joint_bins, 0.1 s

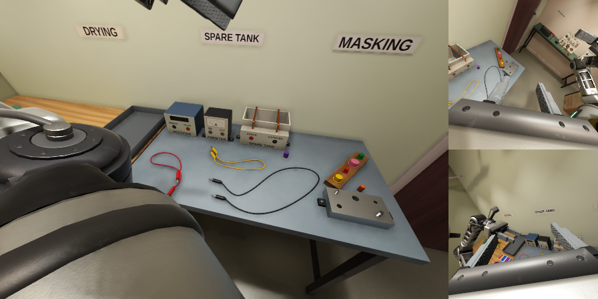R joints 94 17 -40 123 -110 60 50, 291 100 578, 27 96 -7, 95 -27 -14, 110. L joints 73 123 -24 129 -28 64 3, 265 269 484, 64 -57 -52, -51 -82 28, 56. Torso joints 439. Base. Head 50 42. Camera 94 64 498, 48 57 -67, 77 -64 0

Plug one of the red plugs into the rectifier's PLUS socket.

128 128 128 128 128 128 128 255 140 127 106 127 130 136 106 130 128 128 128 128 128 128
